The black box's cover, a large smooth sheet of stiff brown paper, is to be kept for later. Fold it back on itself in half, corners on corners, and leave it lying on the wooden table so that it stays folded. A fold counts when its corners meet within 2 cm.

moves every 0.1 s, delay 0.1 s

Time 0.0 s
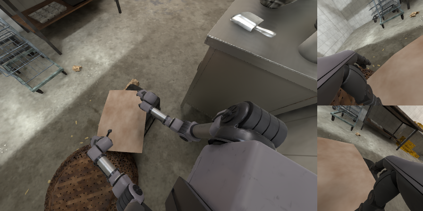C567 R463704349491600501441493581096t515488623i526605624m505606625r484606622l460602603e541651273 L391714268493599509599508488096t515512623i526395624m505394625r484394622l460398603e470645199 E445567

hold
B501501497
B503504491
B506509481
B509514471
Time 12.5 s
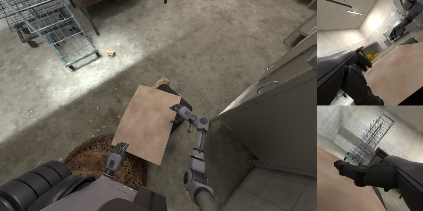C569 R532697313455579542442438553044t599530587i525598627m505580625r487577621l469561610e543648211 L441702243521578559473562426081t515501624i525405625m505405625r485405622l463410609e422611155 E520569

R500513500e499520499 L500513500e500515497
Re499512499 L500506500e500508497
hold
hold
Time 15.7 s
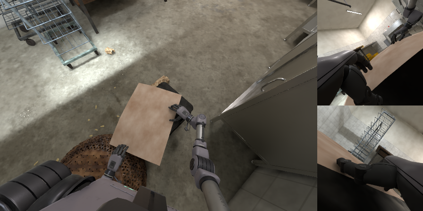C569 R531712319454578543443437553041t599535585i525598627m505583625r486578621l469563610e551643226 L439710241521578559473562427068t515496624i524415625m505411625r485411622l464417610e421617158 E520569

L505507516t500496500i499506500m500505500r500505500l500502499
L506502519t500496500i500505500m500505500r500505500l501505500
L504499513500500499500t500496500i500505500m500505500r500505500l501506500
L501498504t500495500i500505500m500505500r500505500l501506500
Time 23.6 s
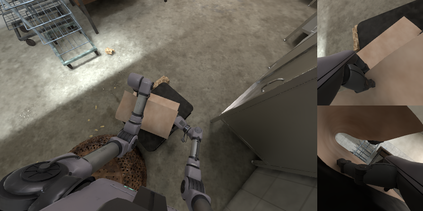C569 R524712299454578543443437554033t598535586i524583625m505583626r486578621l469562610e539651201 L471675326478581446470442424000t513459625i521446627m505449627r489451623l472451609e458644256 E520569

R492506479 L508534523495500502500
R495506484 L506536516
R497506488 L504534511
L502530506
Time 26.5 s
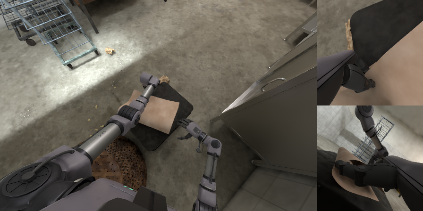C569 R541688284455579542442438553035t599530587i524581625m505580625r487577621l469561610e551651179 L478705346477578442471438427000t513459625i521445627m505449627r489452622l472451610e464624283 E520569

R465482523500498501500
R458490528500497500500
R459495526500497500500
R469513516500498500500
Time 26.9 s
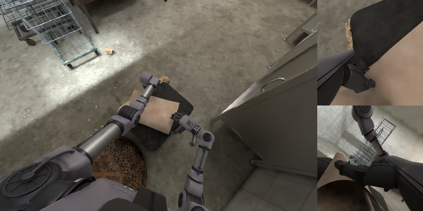C569 R526680293453578540441438551035t599530587i524581625m505580625r487577621l469561610e536652188 L478705346477578442471438427000t513459625i521445627m505449627r489452622l472451610e464624283 E520569

R480533505
R488544498
R493546495
R498539494
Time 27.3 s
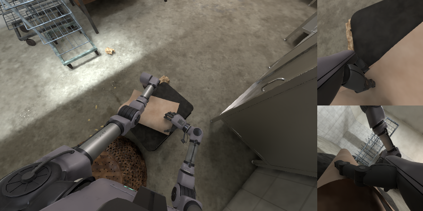C569 R517694296452578540440438550035t599530587i524581625m505580625r487577621l469561610e528651195 L478705346477578442471438427000t513459625i521445627m505449627r489452622l472451610e464624283 E520569

R500534494
R500529494
R501525495
R502521497501500499500
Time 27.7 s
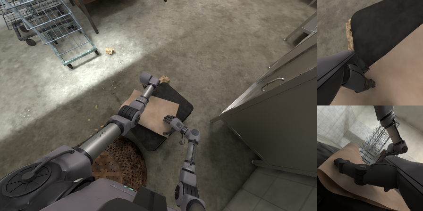C569 R517708294452578539440438551034t601532584i524581625m505580625r487577621l469561610e532651196 L478705346477579443471438427000t513459625i521445627m505449627r489452622l472451610e464624283 E520569

R501516500
R500513501
R500515500
hold
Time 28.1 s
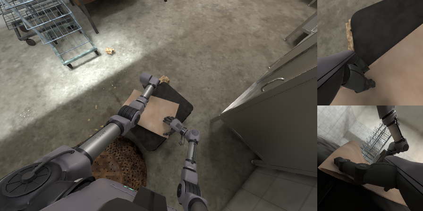C569 R517712293451577540441436550035t602532583i524582625m505583625r486578621l469562610e535651198 L477705347477579443471438427000t513459625i521445627m505449627r489452622l472451610e463624283 E520569

R499514500
hold
hold
L501501497t506469485i498520491m500509494r500499500l500498500
L501498497t503488494i500504498m500497498r499493500l498491501
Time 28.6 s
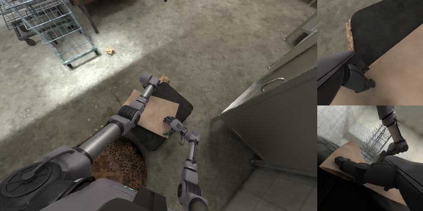C569 R517712293450576541441436549035t602534582i524583625m505583625r486579621l469563610e536651198 L477705347477579443471438427000t513459625i521445627m505449627r489452622l472451610e463624283 E520569

L501496497t502510499i501490499m500485499r499484500l496483501
L501494499t501519500i501485499m500482499r498482500l496479500
L502493503502499499500t501522501i501486498m500483499l497485499
L503493509505499498500t501518501i501488498m500492500r499491499l498490498
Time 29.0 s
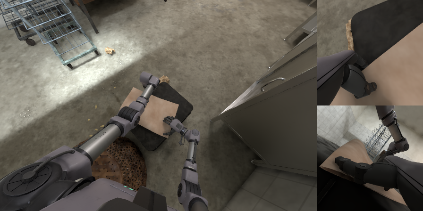C569 R517712294450577541441436549035t602534582i524584625m505584625r486579621l468564610e536651198 L478702346477579443471438427021t515470624i522434626m505434625r488436622l468432610e463626282 E520569

L503494512506499498500t501512500i501492498r499494499l499498499
L503495513507499497500i500499500
L504495514507500497500t499498500i500498501r500499500
L504496514507500497500t500486499i500502501m500501499r500503500l501504500
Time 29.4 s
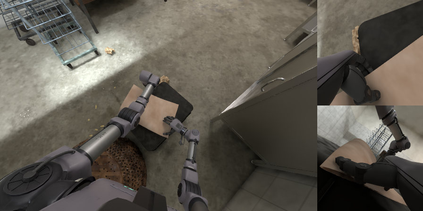C569 R517712294450577541441436549035t601534582i524584625m505584625r486579621l468564610e536651198 L480700352481585450470447421043t516485624i523425624m505429625r487429621l467427609e463627281 E520569

L504496515507499497500t499497500i500500501m500501500r500500501l500501500
L503494513507500498500t500497500i500504500r500499500
L501482508506503498500t500494499m500502500r500501500l500501500
L500469502503507498500t501484497i499507499m500504499r500504500l501503500
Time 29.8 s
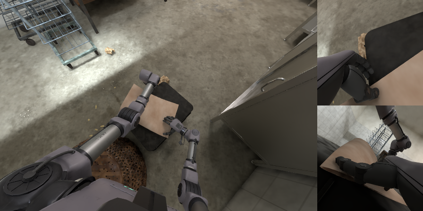C569 R517712294450577541441436549035t601535582i524584625m505584625r486580621l468564610e536651198 L482698358484590459468456416035t515479624i523427625m505430625r487429622l467429609e463626281 E520569

L499459499502510499500t500501500i500499500m500501500r500499500l500499500
L499452499503511499500t499506501i500499500m500498500r500498500
L500448499503512498500
L499451499502512499500
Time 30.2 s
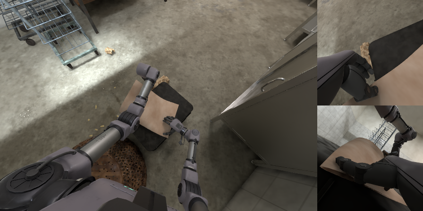C569 R517712294450577541441436549035t601535582i524584625m505584625r486580621l468564610e536651198 L482679358481592467455462420031t515476624i523429625m505430625r487429622l467428609e462630278 E520569

L499471500501507500500
L499489500500503500500
L499499500
hold
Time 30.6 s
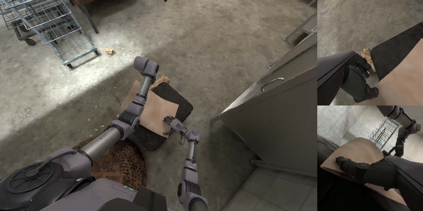C569 R517712294450577541441436549034t601535583i524584625m505584625r486580621l468564610e536651198 L482669358479593470447463424034t515477624i523429625m505429625r487429622l467428609e462630278 E520569

hold
hold
L494491490503505496500t500497500i500502500m500502500r500503500l501503500
L489482480506511493500t500495500i500504500m500504500r500505500l501505500
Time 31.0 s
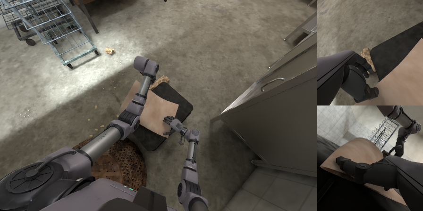C569 R517712294450577541441436549034t601535583i524584625m505584625r486580621l468564610e535651198 L482668357479593471446464424034t515477624i523429625m505429625r487429622l467428609e462629278 E520569

L487479474507514492500m500504500r500505500
L487479474507514492500t500496500i500504500m500504500r500505500l501505500
L487479474507514492500t500497500i500504500m500504500r500505500l501504500
L487479474506515492500t500497500i500504500m500504500r500505500l501504500
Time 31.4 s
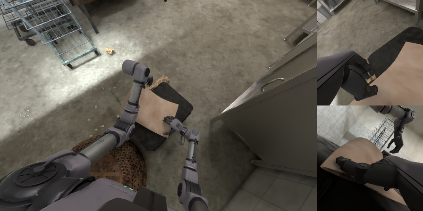C569 R517712294450577541441436549034t601535583i524584625m505584625r486580621l468564610e536651199 L478659348486598485428480433023t515472624i522433625m505434625r488435622l468434609e455638269 E520569

L487480474506515492500t500497500i500504500m500504500r500505500l501504500
L489484474506514491500t500496500i500504500m500504500r500505500l501504500
L494491469505514491500i500504500m500504500r500505500l501504500
L499499464504514490500t500496500i500504500m500504500r500506500l501504500
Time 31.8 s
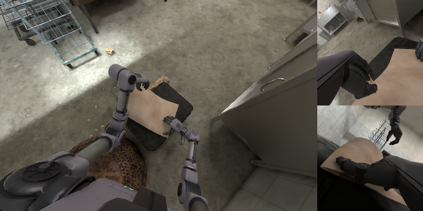C569 R517712294450577541441436549034t601535583i524584625m505584625r486580621l468564610e536651198 L474651337496600498414496449014t515468624i522438625m505439625r488442622l469439609e441644262 E520569

L504507460503514490500t500496500i500504500m500504500r500506500l501504500
L507513457502515490500t500496500i500504500m500504500r500505500l501504500
L509515455502515489500t500496500i500504500m500505500l501504500
L508515455502514489500t500496500i500504500m500505500l501504500
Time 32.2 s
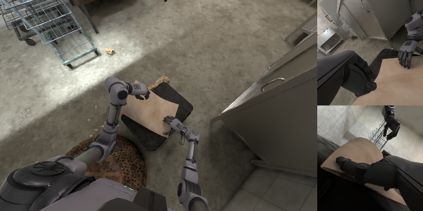C569 R517712294450577541441436549034t601535583i524584625m505584625r486580621l468564610e536651198 L477655320510599502406511469005t515464624i521443625m505444625r489448622l470444609e429648249 E520569

L508515456502514490500t500496500i500505500m500505500
L509516457502515490500t500496500i500505500m500503500
L510518459501514490500t500499500i500501500m500501500
L510523462501513490500t501491497i500505498m500503499
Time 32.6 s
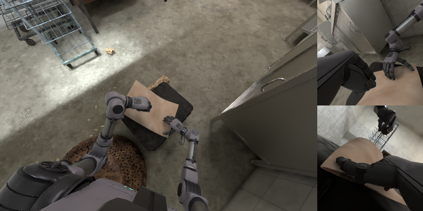C569 R517712294451577541441436549034t601535583i524584625m505584625r486580621l468564610e536651198 L482661301525597502404526490000t515460624i521448626m505449625r489449622l471448609e420650232 E520569

L512530467501511492500t502479491i499511495m500506497
L514537472500509494500t504469484i499517492m500509495
L515540475499507495500t503477490i499513495m500506497
L514542477499507496500t502488495i499508497m500504498
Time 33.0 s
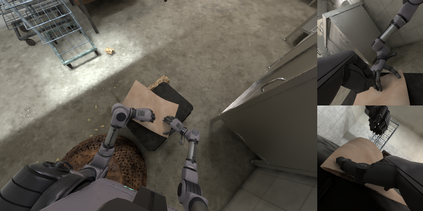C569 R517712294450577541441436549034t601535583i524584625m505584625r486580621l468564610e536651198 L488675287536593498407536505000t514455623i521448625m505450625r489449622l471448609e423651218 E520569

L511542480499506497500t501497499i500504499m500501500
L508542484500504497500t501501500i500502499m500499500
L504538489500502498500t500501499i500501499m500499500
L501533493m500500499
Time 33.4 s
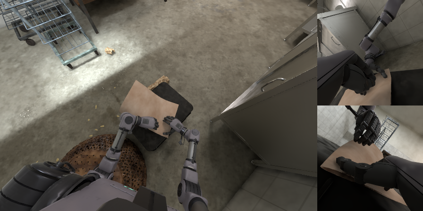C569 R517712294451577541441436549034t600536583i524584625m505584625r486580621l468564610e535651198 L494693279541591495410541512000t515457623i521447626m505449625r489449622l471448609e430651212 E520569

L499527496t500499499m500501500
L499523496
L498517497t501493498i500505498m500503499r500504500l501504500
L498512498t502481492i499511495m500506497
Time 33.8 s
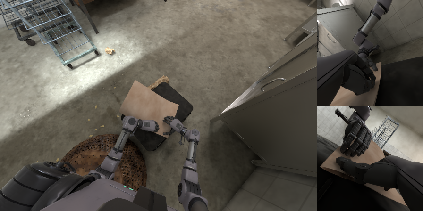C569 R517712294451577541441436549034t600536583i524584625m505584625r486580621l468564610e535651198 L494704277541591494410541512000t515458623i521447625m505450625r489449622l471448609e432651211 E520569

Lt504471485i499517492m500509495
L499503499i499518492
Lt505474486
L499502499
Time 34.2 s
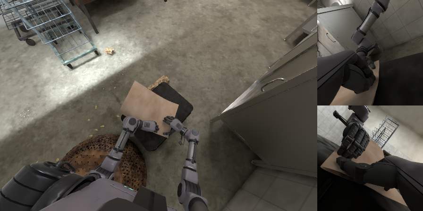C569 R517712294451577541441436549034t600536583i524584625m505584625r486580621l468564610e535651198 L494706277541591495410541512000t514453621i521448625m505450625r489452622l472452609e432651211 E520569

hold
hold
hold
hold
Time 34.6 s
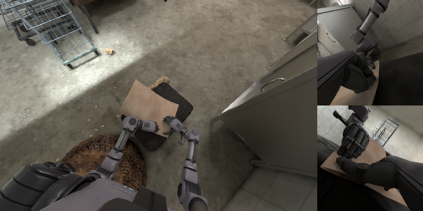C569 R517712294451577541441436549034t600536583i524584625m505584625r486580621l468564610e535651198 L494706277541591495410541512000t514453621i521448625m505450625r489452622l472452609e432651211 E520569

L497502500
L490502503
L481502507r500506497
L471502512
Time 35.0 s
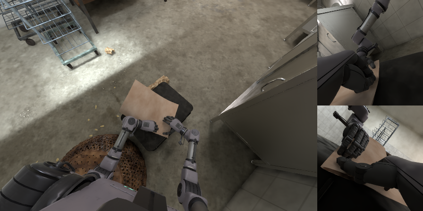C569 R517712294451577541441436549034t600536583i524584625m505585625r486580621l468564610e535651198 L492706278541591495410542512000t514451621i521447625m505448626r489451623l472452609e430651212 E520569

L464502515
L462502516m500512494
L462502515
L462502514
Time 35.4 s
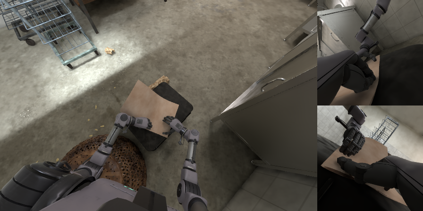C569 R517712294451577542441436550033t600537583i524585625m505585625r486580621l468564610e535651198 L479706284542591495410542513000t513451621i521447625m505447626r489450623l472452609e417649218 E520569

L462502514
L462502515
L462502515
L462502515
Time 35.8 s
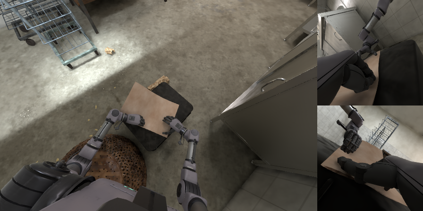C569 R517712295452577542442436550033t600538583i524585625m505585626r486580621l468564610e535651198 L465706290542591494410542513000t513451621i521447625m505447627r489453622l472452609e403645225 E520569

L463502514
L463502514t506477487
L462502514
L463502514
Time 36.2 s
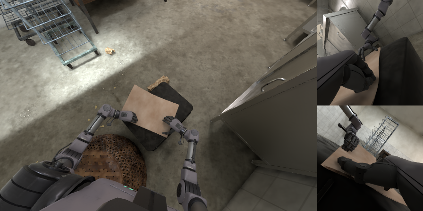C569 R517712295452577542442436550033t599538584i524585625m505585626r486580621l468564610e535651198 L451706296542591495410542512000t513451621i521447625m505447627r489453622l472452609e393640233 E520569

L464502514
L464502513
L465499512
L472482505
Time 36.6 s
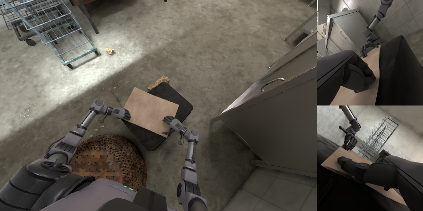C569 R517712295452577542441436550033t599538584i524585625m505585626r486580621l468564610e535651198 L436706302541591495410542512000t513451621i521447625m505447627r489455621l472452609e387634240 E520569

L479465494
L477462480
L476469472
L485483479
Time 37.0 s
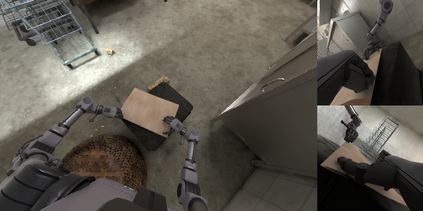C569 R517712295451577542441436550033t600537583i524585625m505585626r486580621l468564610e535651198 L426693298540591495409541512000t513451621i521447625m505448626r490457619l472452609e372621240 E520569

L496494491
hold
Lt505479489i499517492m500510494r500496501l499496500
Lt503488494i499512495m500507496r500495501
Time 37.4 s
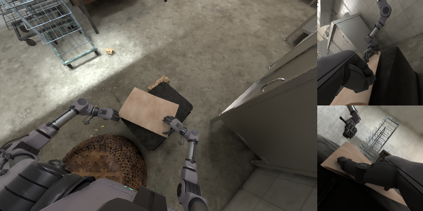C569 R517712295451577542441436550033t600537583i524585625m505585625r486580621l468564610e535651198 L424690295541591495410541512000t513451621i521447625m505448626r490457619l472452609e365611239 E520569

Lt502496498i499507498m500505498r500494501
Lt501504501i500502500m500502499r500496501
Lt501505501i500502500r500497501
Lm500501499
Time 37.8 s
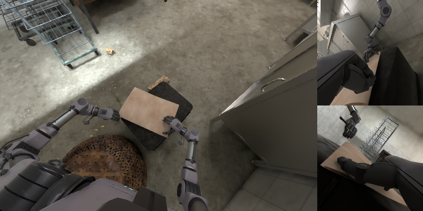C569 R517712295451577542441436550033t600537583i524585625m505585625r486580621l468564610e535651198 L424690295541591495410541512000t514454622i521446626m505448626r489451621l471448609e365611239 E520569

Lt500502500i500502499
hold
hold
hold
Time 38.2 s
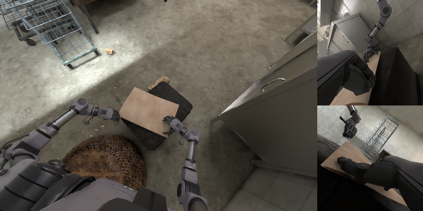C569 R517712295451577542441436550033t600537583i524585625m505585625r486580621l468564610e535651198 L424690295541591495410541512000t514457622i521447626m505449626r489450621l471448609e365611239 E520569

hold
hold
hold
hold
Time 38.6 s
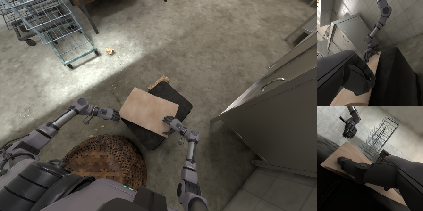C569 R517712295451577542441436550033t600537583i524585625m505585625r486580621l468564610e535651198 L424690295541591495410541512000t514457622i521447626m505449626r489450621l471448609e365611239 E520569

Lm500501499
hold
hold
hold
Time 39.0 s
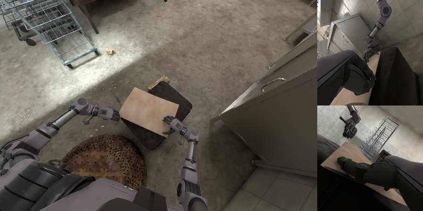C569 R517712295451577542441436550033t600537583i524585625m505585625r486580621l468564610e535651198 L424690295541591495410541512000t514457622i521447626m505449626r489450621l471448609e365611239 E520569

Lm500502500
Li500502500
Lt501499500
hold
